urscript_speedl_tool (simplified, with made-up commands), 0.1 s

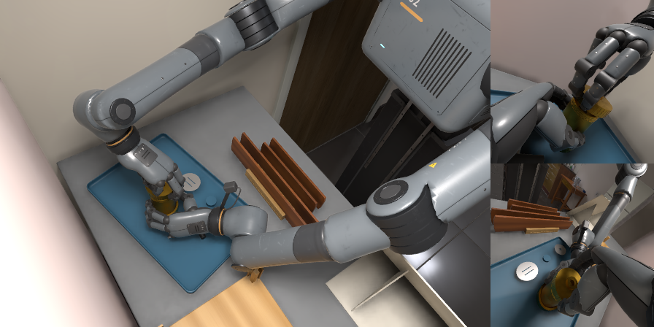R -103 711 418, 0 100 0, 89 0 -45, 58, tips 16 8 124, 27 82 125, 6 82 125, -13 42 57. L -101 782 416, -59 37 72, 77 -1 63, 48, tips 17 -14 123, 26 -78 125, 6 -79 125, -14 -43 57. Base. Camera 832, 10 82 56, 99 -12 0

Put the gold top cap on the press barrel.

right: speedl(in_tool([-0.003, 0.000, 0.020, 0.00, 0.00, 0.00]), a=5)
right: rq_move(140)
right: set_thumb([0.000, 0.000, 0.000])
right: set_index([0.000, 0.000, 0.000])
right: set_middle([0.000, 0.000, 0.000])
right: set_ring([0.000, 0.000, 0.000])
left: speedl(in_tool([0.000, 0.000, 0.000, 0.00, 0.00, 0.00]), a=5)
left: rq_move(165)
left: set_thumb([0.000, 0.000, 0.000])
left: set_index([0.000, 0.000, 0.000])
left: set_middle([0.000, 0.000, 0.000])
left: set_ring([0.000, 0.000, 0.000])
set_base([0.000, 0.000, 0.00])
